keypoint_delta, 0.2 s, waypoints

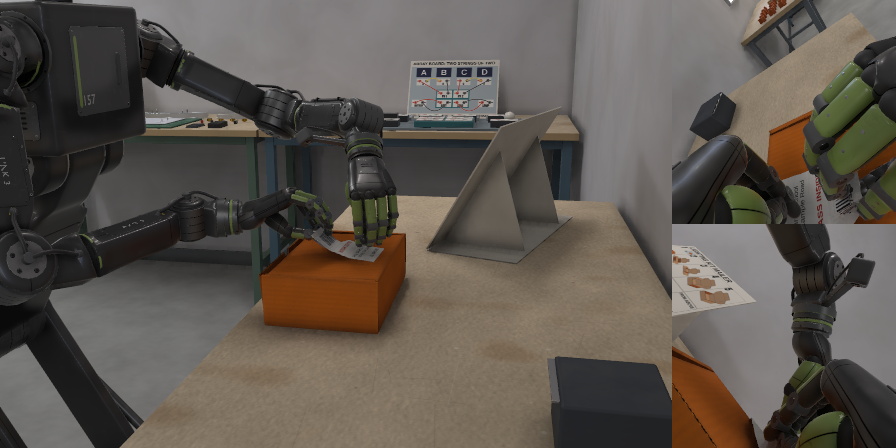R -33 322 1166, 81 58 -12, 59 -77 23, 0, tips 12 47 121, 23 46 124, 4 58 126, -13 67 121, -27 69 109. L 36 326 1145, 1 100 -9, -7 9 99, 0, tips 13 -58 118, 20 -47 124, 3 -49 125, -13 -51 122, -28 -53 109. Base. Camera 434, -1 25 97, 100 2 0

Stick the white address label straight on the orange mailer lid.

R502501505499500496499500495t508506498i498495498m500498499r500499500l499500500 L500500500500500500501500500t506482488i499515492m502509495r500500499 B500500500
